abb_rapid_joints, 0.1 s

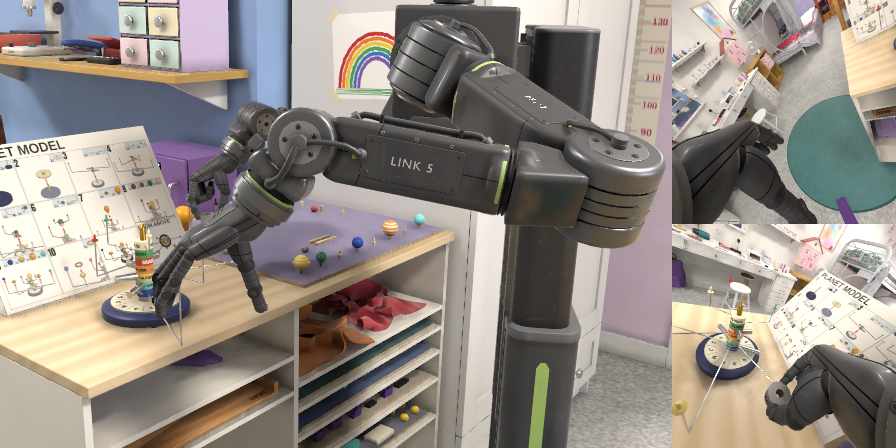R joints 18 39 -26 117 43 -71 29, 483 -155 139, -7 25 -97, 97 25 0, 14, tips 13 21 104, 13 58 105, 6 38 53, -8 36 47, -18 35 42. L joints 115 134 -113 134 66 -62 14, 287 471 217, 0 0 -100, -99 -17 0, 81, tips 13 10 103, 18 -89 104, 3 -90 105, -11 -90 102, -24 -88 86. Torso joints 810. Base. Camera 57 1223 525, 13 -95 -27, -99 -14 2
T_ROB_R: MoveAbsJ [17.9,39.2,-25.7,116.8,42.8,-70.8,29.0], vmax, fine, tool0;
T_ROB_R: g_MoveTo 14.0;
T_ROB_R: Set_thumb [12.9,21.2,104.1];
T_ROB_R: Set_index [12.7,57.7,105.0];
T_ROB_R: Set_middle [5.7,37.9,52.5];
T_ROB_R: Set_ring [-8.2,35.6,47.3];
T_ROB_R: Set_little [-18.3,35.1,42.3];
T_ROB_L: MoveAbsJ [114.7,134.3,-113.0,134.3,66.0,-62.1,13.6], vmax, fine, tool0;
T_ROB_L: g_MoveTo 80.6;
T_ROB_L: Set_thumb [12.7,10.3,103.3];
T_ROB_L: Set_index [17.7,-89.1,104.2];
T_ROB_L: Set_middle [3.3,-89.6,105.2];
T_ROB_L: Set_ring [-10.5,-90.1,102.1];
T_ROB_L: Set_little [-23.7,-87.9,85.7];
Set_torso [810.0];
Set_base [0.0,0.0,0.0];

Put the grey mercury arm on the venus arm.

T_ROB_R: MoveAbsJ [33.0,32.6,-36.9,107.2,45.9,-71.4,27.1], vmax, fine, tool0;
T_ROB_R: g_MoveTo 0.0;
T_ROB_R: Set_thumb [14.0,36.1,100.0];
T_ROB_R: Set_index [14.8,42.6,100.9];
T_ROB_R: Set_ring [-8.3,35.3,47.7];
T_ROB_R: Set_little [-17.9,34.7,42.6];
T_ROB_L: MoveAbsJ [114.7,134.3,-112.9,134.2,66.2,-62.1,13.6], vmax, fine, tool0;
